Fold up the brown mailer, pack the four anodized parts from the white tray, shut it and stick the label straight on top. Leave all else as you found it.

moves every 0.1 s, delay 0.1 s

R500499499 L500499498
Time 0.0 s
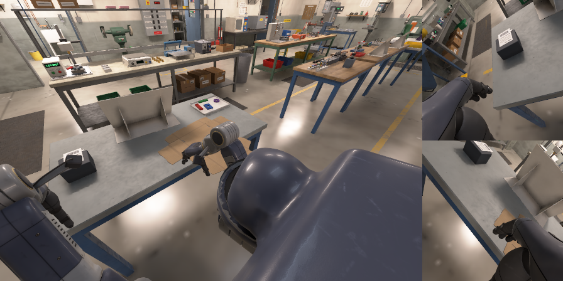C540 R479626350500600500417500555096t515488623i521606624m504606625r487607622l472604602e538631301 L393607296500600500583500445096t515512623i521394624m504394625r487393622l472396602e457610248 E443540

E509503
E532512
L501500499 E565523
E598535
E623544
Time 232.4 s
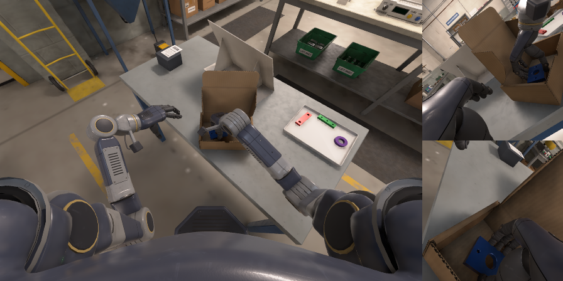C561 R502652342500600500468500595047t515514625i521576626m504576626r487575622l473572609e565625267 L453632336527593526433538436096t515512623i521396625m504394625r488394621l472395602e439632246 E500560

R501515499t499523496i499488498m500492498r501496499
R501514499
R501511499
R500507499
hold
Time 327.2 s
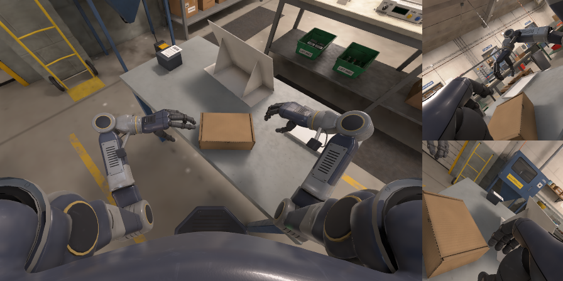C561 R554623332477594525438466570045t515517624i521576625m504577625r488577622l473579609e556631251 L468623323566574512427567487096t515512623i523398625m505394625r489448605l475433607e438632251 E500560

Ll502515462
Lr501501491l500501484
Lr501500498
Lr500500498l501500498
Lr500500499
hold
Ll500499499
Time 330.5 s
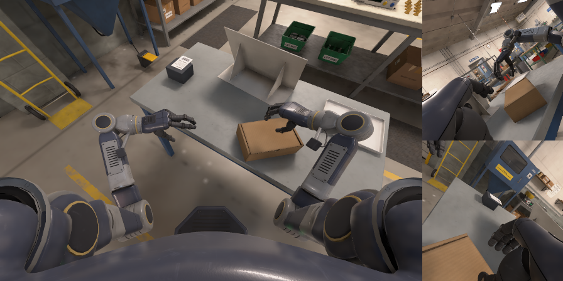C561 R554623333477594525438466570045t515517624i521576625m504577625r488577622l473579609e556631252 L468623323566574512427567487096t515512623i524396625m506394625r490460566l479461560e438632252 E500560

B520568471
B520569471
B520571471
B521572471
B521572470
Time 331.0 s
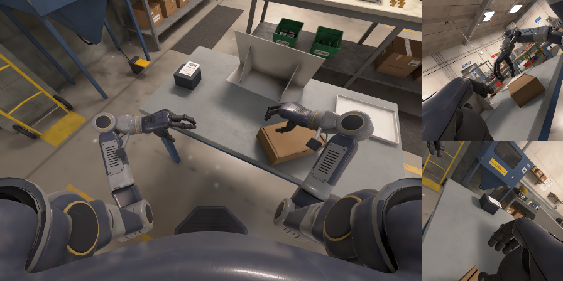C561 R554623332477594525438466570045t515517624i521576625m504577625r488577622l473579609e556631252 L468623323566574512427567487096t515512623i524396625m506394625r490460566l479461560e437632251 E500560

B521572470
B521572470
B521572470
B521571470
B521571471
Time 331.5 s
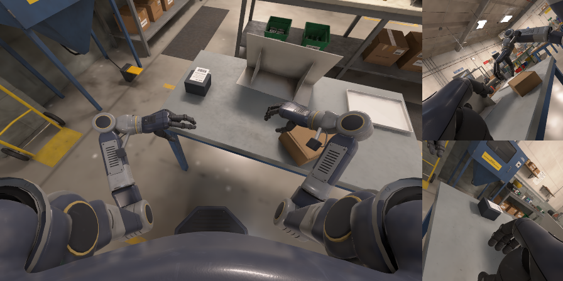C561 R554623332477594525438466570045t515517624i521576625m504577625r488577622l473579609e556631252 L468623323566574512427567487096t515512623i524396625m506394625r490460566l479461560e438632251 E500560

B520570471
B519569471
B519567472
B519565473
B518563474
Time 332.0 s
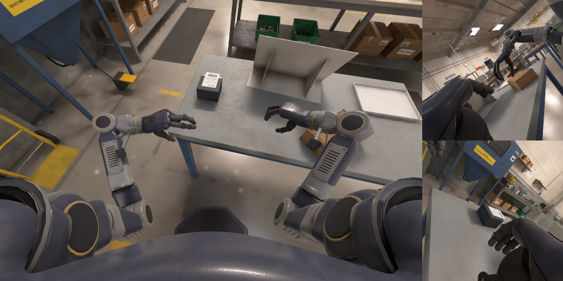C561 R554623332477594525438466570045t515517624i521576625m504577625r488577622l473579609e556631252 L469623323566574512427567487096t515512623i524396625m506394625r490460566l479461560e438632251 E500560

B518561475
B517559476
B516556477
B515553478
B514550479
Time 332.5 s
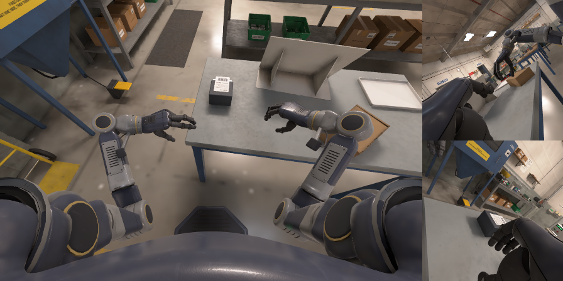C561 R554623332477594525438466570045t515517624i521576625m504577625r488577622l473579609e556631251 L469623323566574511427567487096t515512623i524396625m506394625r490460566l479461560e438632251 E500560

B513547480
R501500499 B512544482
B511540484
B510536485
B509533486
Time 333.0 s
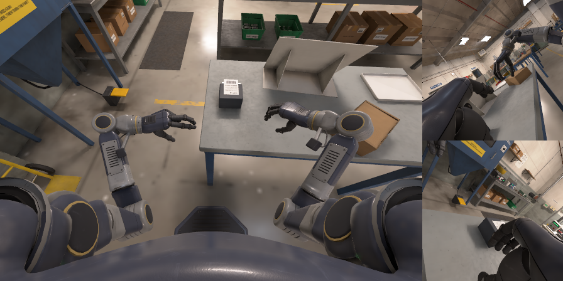C561 R554623332477594525438466570045t515517624i521576625m504577625r488577622l473579609e556631251 L469623323566574511427567487096t515512623i524396625m506394625r490460566l479461560e438632251 E500560

B508529488
B507524490
B505520492
B504517493
B503512495
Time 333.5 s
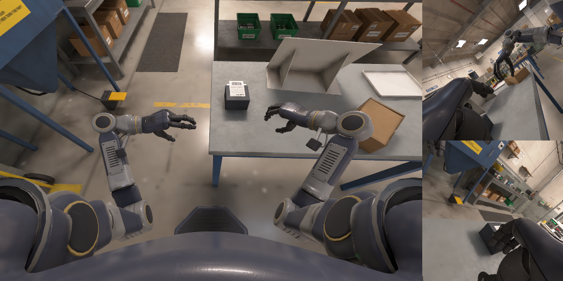C561 R554623332477594525438466570045t515517624i521576625m504577625r488577622l473579609e556631251 L469623323566574511427567487096t515512623i524396625m506394625r490460566l479461560e438631251 E500560

B502508497
hold
B502503498
B503505494
B506510489
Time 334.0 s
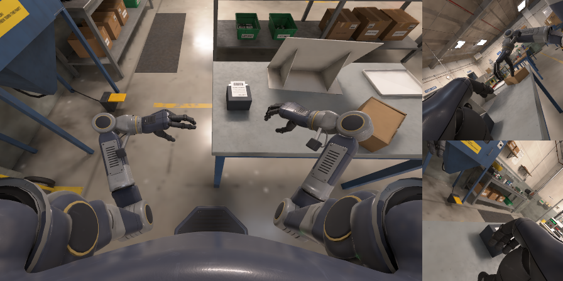C561 R554623332477594525438466570045t515517624i521576625m504577625r488577622l473579609e556631252 L468623323566574512427567487096t515512623i524396625m506394625r490460566l479461560e438632251 E500560

B509514484
B511519479
B514523475
B517528471
B519531466
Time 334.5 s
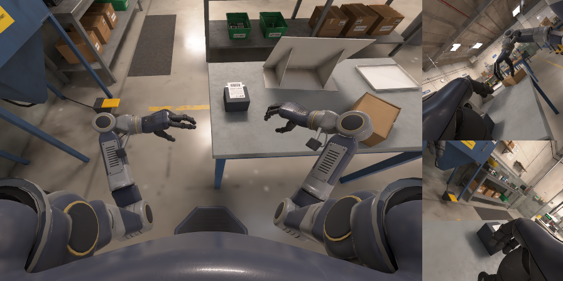C561 R554623333477594525438466570045t515517624i521576625m504577625r488577622l473579609e556631252 L468623323566574512427567487096t515512623i524396625m506394625r490460566l479461560e437632252 E500560

B521535461
B524539458
B526542454
B528545450
B531548447
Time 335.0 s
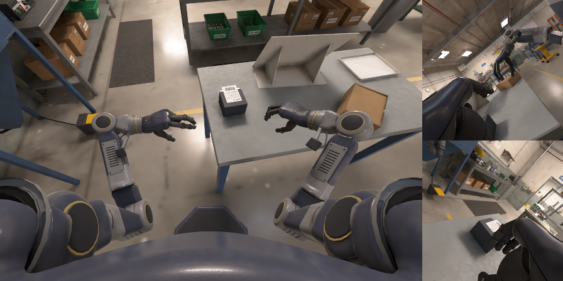C561 R554623333477594525438466570045t515517624i521576625m504577625r488577622l473579609e556631252 L468623323566574512427567487096t515512623i524396625m506394625r490460566l479461560e437632252 E500560

B533551444
B534553441
B535555439
B537557437
B538559434
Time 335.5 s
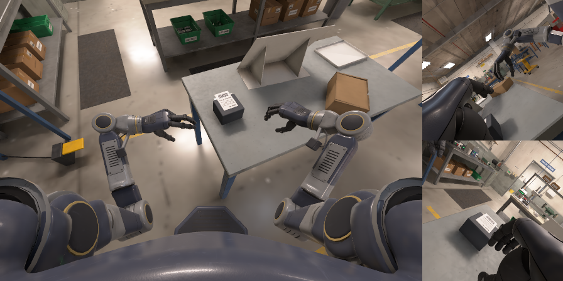C561 R554623333477594525438466570045t515517624i521576625m504577625r488577622l473579609e556631252 L468623323566574512427567487096t515512623i524396625m506394625r490460566l479461560e438632252 E500560

B539560433
B540561432
B540562431
B540562431
B541562431
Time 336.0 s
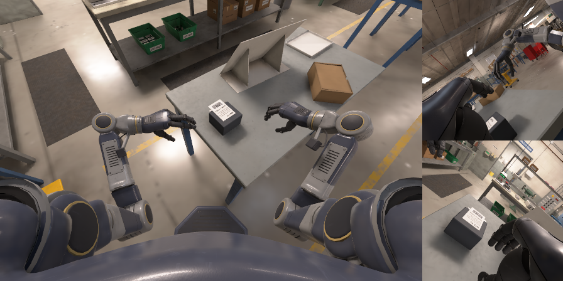C561 R554623333477594525438466570045t515517624i521576625m504577625r488577622l473579609e556631252 L469623323566574511427567487096t515512623i524396625m506394625r490460566l479461560e438632252 E500560

B541562431
B540561431
B539560432
B539560434
B538559436
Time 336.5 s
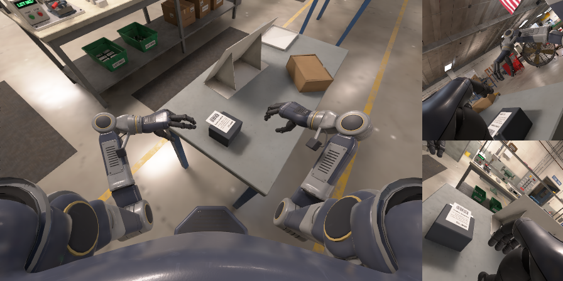C561 R554623333477594525438466570045t515517624i521576625m504577625r488577622l473579609e556631252 L469623323566574511427567487096t515512623i524396625m506394625r490460566l479461560e438632252 E500560

B537556438
B535554440
B533552442
B531550445
B530547448
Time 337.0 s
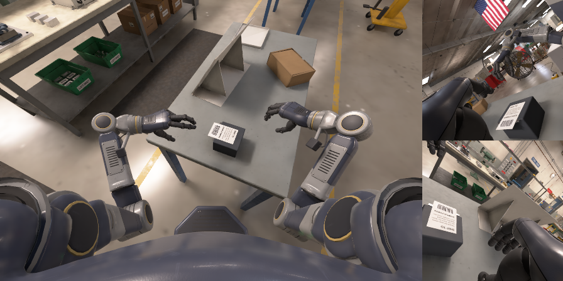C561 R554623332477594525438466570045t515517624i521576625m504577625r488577622l473579609e556631251 L469623323566574511427567487096t515512623i524396625m506394625r490460566l479461560e438632251 E500560

B528544452
B525540455
B523537459
B520534463
B518530468
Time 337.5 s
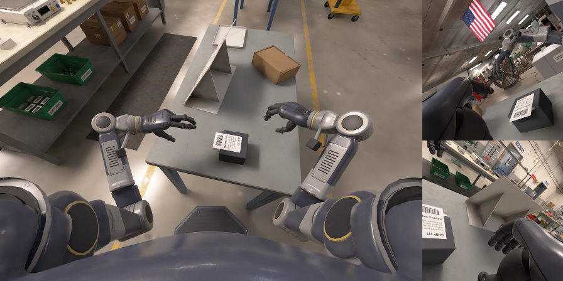C561 R554623332477594525438466570045t515517624i521576625m504577625r488577622l473579609e556631251 L469623323566574511427567487096t515512623i524396625m506394625r490460566l479461560e438631251 E500560

B515525472
B513521477
B510517481
B508513486
B505508491
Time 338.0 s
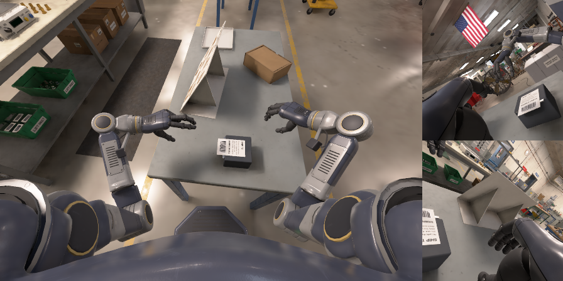C561 R554623332477594525438466570045t515517624i521576625m504577625r488577622l473579609e556631251 L469623323566574511427567487096t515512623i524396625m506394625r490460566l479461560e438632251 E500560

B502504496
hold
hold
hold
hold
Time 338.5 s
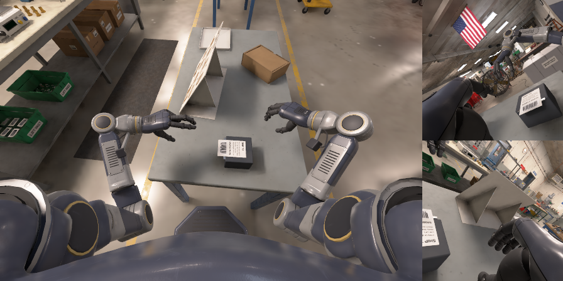C561 R554623332477594525438466570045t515517624i521576625m504577625r488577622l473579609e556631251 L468623323566574512427567487096t515512623i524396625m506394625r490460566l479461560e438632251 E500560

hold
hold
hold
hold
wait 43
L505506499500502498500t500496501i500501500m500502500
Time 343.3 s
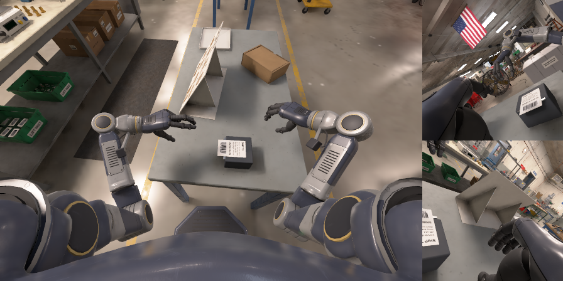C561 R554623332477594525438466570045t515517624i521576625m504577625r488577622l473579609e556631251 L468623323566574512427567487096t515512623i524396625m506394625r490460566l479461560e438632251 E500560

L510513498500504496500t500485501i500510500m500511500
L512516497500504495500t500484501i500511500m500513500
L512515498501504495500t500487500i500509499m500512500
L512514498501504495500t500487500i500510499m500512500
L513514498500504496500t500486500i500512500m500512500
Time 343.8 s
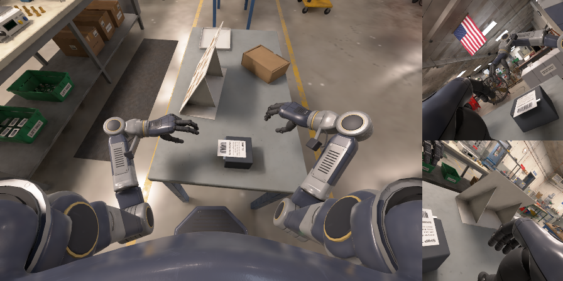C561 R554623332477594525438466570045t515517624i521576625m504577625r488577622l473579609e556631251 L474630322572569507432573492070t515494624i523409625m506409625r490460566l479461560e439632249 E500560

L514513497500504496500t500486500i500512500m500512500
L515512497501504495500i500512500m500512500
L516512497501503495500t500498500i500505500m500510500
L515512498500503496500t500498500i500505500m500505500
L514511498500503496500i500502500m500501500
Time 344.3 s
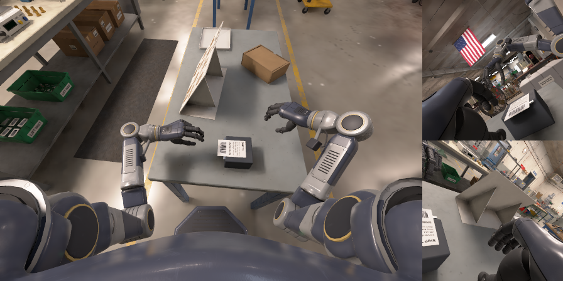C561 R554623332477594525438466570045t515517624i521576625m504577625r488577622l473579609e556631251 L482636321578563503437578497038t515479624i523426625m506426625r490460566l479461560e439632249 E500560

L513510498500503496500t501485497i500508499m500505498r500500498l500500498
L513509498500503497500t501496500i500502500m500502500r500500499l501500500
L513508498501503497500t500503501i500499501m501500501r500500501l500500501
L511507498501503497500r500500501l500500501
L509507498500502497500t500504500i500499500m500499500
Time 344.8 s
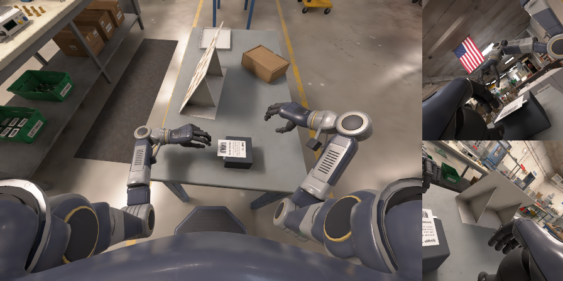C561 R554623332477594525438466570045t515517624i521576625m504577625r488577622l473579609e556631251 L489642320582558498442582501029t515474624i523430625m506430625r490460566l479461559e439632250 E500560

L508505498500502498500
L507504498500502498500
L507503499501502498500
L506504499500501498500
L504502499
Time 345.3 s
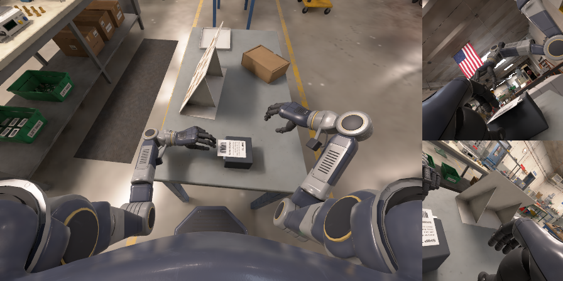C561 R554623332477594525438466570045t515517624i521576625m504577625r488577622l473579609e556631251 L494644320584554495446584503033t515477624i523429625m506429625r490460566l479461560e439631252 E500560

hold
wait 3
L499500499
hold
L498499499
L499499499
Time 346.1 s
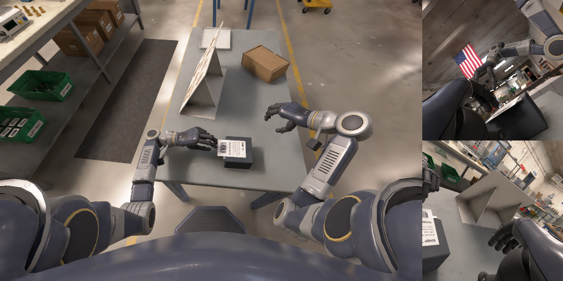C561 R554623332477594525438466570045t515517624i521576625m504577625r488577622l473579609e556631251 L495645320585553494447585503033t515477624i523429625m506429625r490460566l479461560e439631252 E500560

hold
hold
L511500498t500495500i500505500m500504500
L520499497
L519499497i500505500m500505500
L513500498t500496500i500505500m500505500
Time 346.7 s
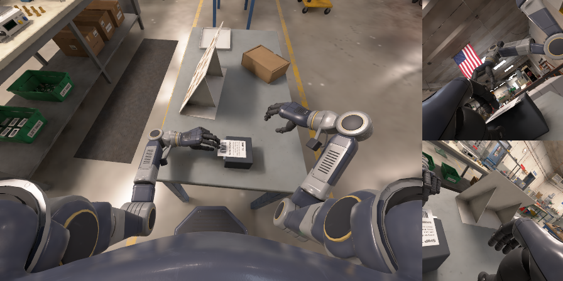C561 R554623332477594525438466570045t515517624i521576625m504577625r488577622l473579609e556631251 L499645319585553494447585503027t515474624i523433625m506432625r490460566l479461560e440632252 E500560

L508500499i500505500m500505500
L504499499t500497500i500505500m500505500
L501499499t500497500i500506500m500505500
Lt500496500i500506500m500505500
Lt500496500i500506500m500505500
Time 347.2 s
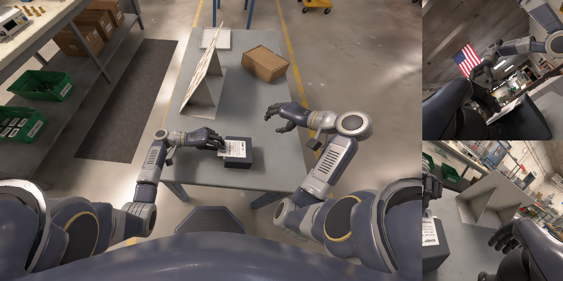C561 R554623332477594525438466570045t515517624i521576625m504577625r488577622l473579609e556631251 L504645319585553494447585503014t515469624i524440626m506440625r490460566l479461560e440632252 E500560

Lt500496500i500506500m500505500
Lt500496500i500505500m500505500
Lt499496500i500501499m500505500
Lt499496500m500501500
Lt500495498i499506498m500503498
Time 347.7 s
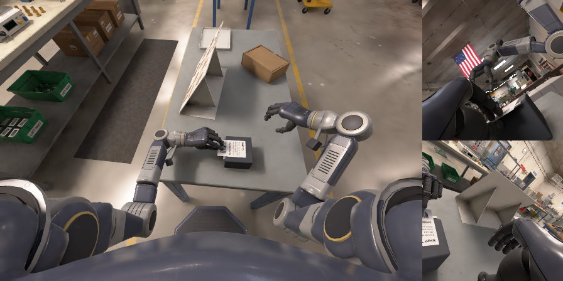C561 R554623332477594525438466570045t515517624i521576625m504577625r488577622l473579609e556631251 L503645319585553494447585503003t515464625i524446626m506446626r490460566l479461560e440632252 E500560

Lt501488495i498510497m500507496r500500498l500499498
Lt502481492i497513496m499511494r500500497l501500497
L500499499t502480492m499511494r500500497l501499497
L500497499t502482493i496512495r500500497l501499497
L501494499i496512495r500500497
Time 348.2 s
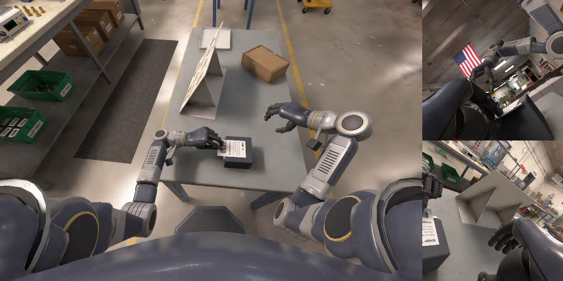C561 R554623332477594525438466570045t515517624i521576625m504577625r488577622l473579609e556631252 L503644319585553494448585503000t515461623i525448626m506447625r490460563l479461557e440632252 E500560

L502490498r500500497l500500498
L504486498r500500497l500500498
L505482499501500500500
L505479499r500499497l500499498
L506477499
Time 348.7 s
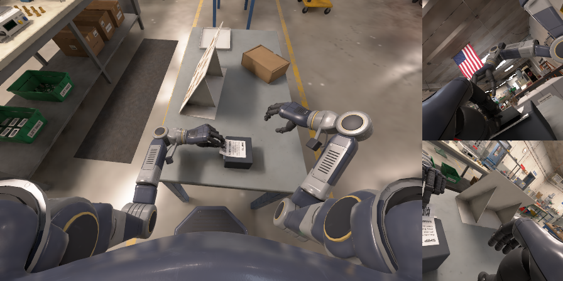C561 R554623332477594525438466570045t515517624i521576625m504577625r488577622l473579609e556631251 L505638319585553494447585503000t515460623i523450626m507449624r490460559l479460553e440632251 E500560

L507475499
L507475499t503484494r499499499l500499499
L504476498
L501478499
L499486499r500498499
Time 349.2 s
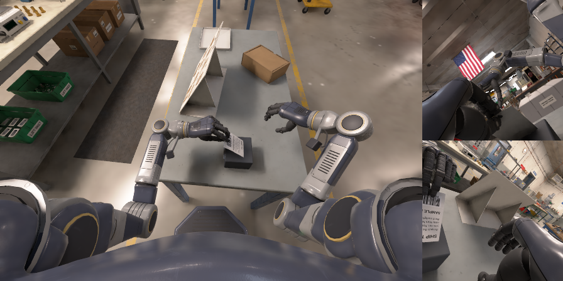C561 R554623332477594525438466570045t515517624i521576625m504577625r488577622l473579609e556631251 L509626318584553494447585504000t515459623i524450626m507449624r490459556l478458551e441632252 E500560

L499495499
hold
hold
L493493501499493502500
L486486504498486505500
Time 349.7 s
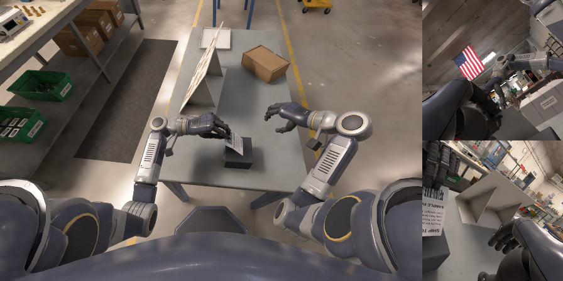C561 R554623332477594525438466570045t515517624i521576625m504577625r488577622l473579609e556631251 L509622319585553495447585503000t515459623i524450626m507449624r490457556l478458551e441631252 E500560

L482483504498484506500
L483483504498484506500
L484483505498483506500
L484483505497483506500
L484483505497483506500
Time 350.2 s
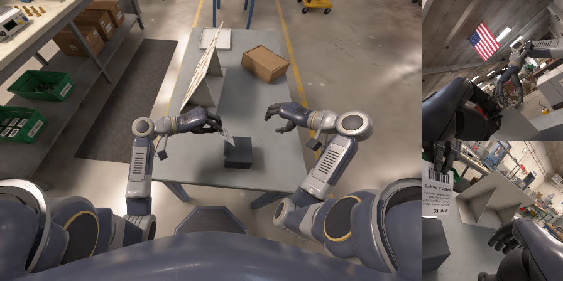C561 R554623332477594525438466570045t515517624i521576625m504577625r488577622l473579609e556631252 L500614322577562516440578484000t515459623i524450626m507449624r490457556l478458551e441632243 E500560

L484483505498484506500
L484483505498484506500
L484483505498483506500
L484483505498483506500
L485484505498484505500
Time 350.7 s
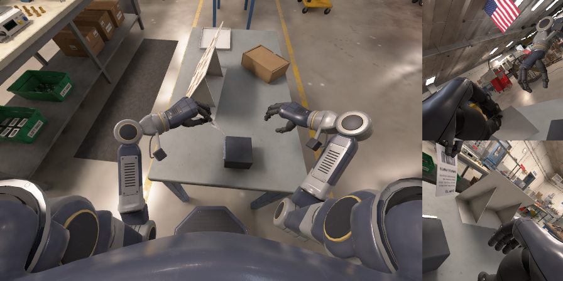C561 R554623332477594525438466570045t515517624i521576625m504577625r488577622l473579609e556631252 L491605326561571534440570461000t515459623i524450626m507449624r490457556l478458551e442632239 E500560

L489486506499484505500
L494489505499483504500
L502493504501483502500
L509498504503484501500
L516503503504484500500
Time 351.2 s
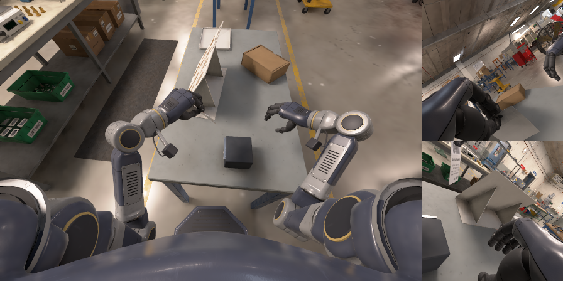C561 R554623332477594525438466570045t515517624i521576625m504577625r488577622l473579609e556631251 L486599330542576549451565442000t515459623i524450626m507449624r490457556l478458551e441632239 E500560

L520506503504484499500
L521506503505484498500
L521506503505484498500
L521506503505485499500
L521505503505485499500
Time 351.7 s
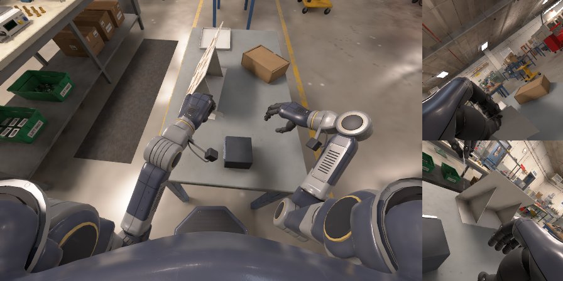C561 R554623332477594525438466570045t515517624i521576625m504577625r488577622l473579609e556631252 L496602333527572565471570435000t515459623i524450626m507449624r490457556l478458551e439632233 E500560

L521505504505484498500
L521505504506483498500t504484494
L521505504506483498500
L521504504505484498500
L514502503504489498500
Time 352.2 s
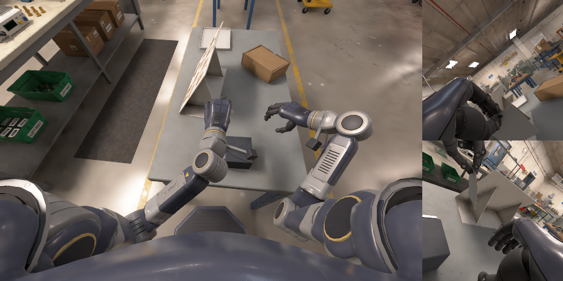C561 R554623332477594525438466570045t515517624i521576625m504577625r488577622l473579609e556631252 L507605336508564576492577436000t515459623i524450626m507449624r490457556l478458551e441632246 E500560

hold
hold
hold
hold
hold
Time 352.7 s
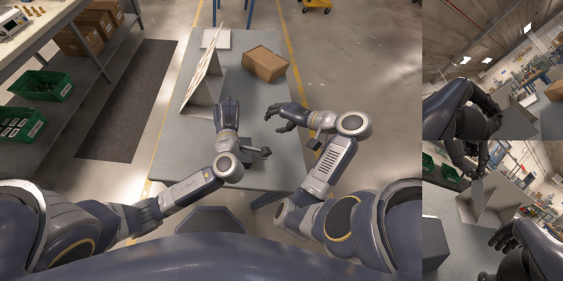C561 R554623332477594525438466570045t515517624i521576625m504577625r488577622l473579609e556631252 L511606337501561579499579439000t515459623i524450626m507449624r490457556l478458551e445631253 E500560

hold
B498497503
B495492508
B493487514
B491483518
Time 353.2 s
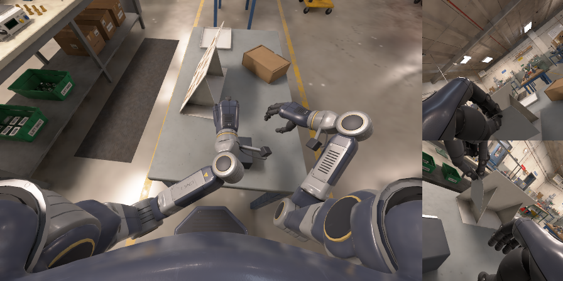C561 R554623332477594525438466570045t515517624i521576625m504577625r488577622l473579609e557631251 L511606337501562579499579438000t515459623i524450626m507449624r490457556l478458551e445631252 E500560

L502499498 B488479523
B485475527
B484470532
B482466536
B480462540
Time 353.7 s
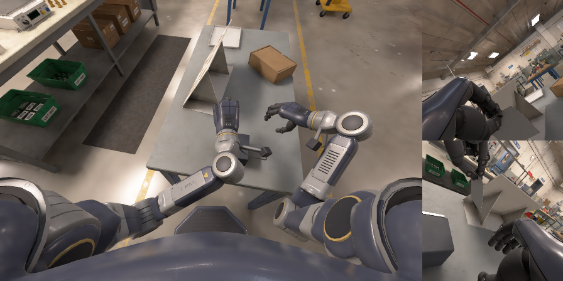C561 R554623332477594525438466570045t515517624i521576625m504577625r488577622l473579609e556631251 L511605337501561579499579439000t515459623i524450626m507449624r490457556l478458551e445631253 E500560

B477458544
B476455548
B475452551
B473449554
B471445557
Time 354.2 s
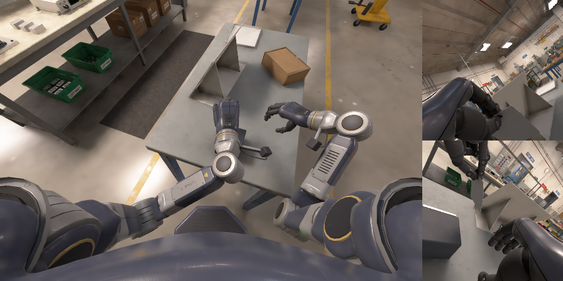C561 R554623332477594525438466570045t515517624i521576625m504577625r488577622l473579609e556631252 L511605337501561579499579439000t515459623i524450626m507449624r490457556l478458551e445631253 E500560

B470443560
B470441562
B469439564
B468437566
B467436568
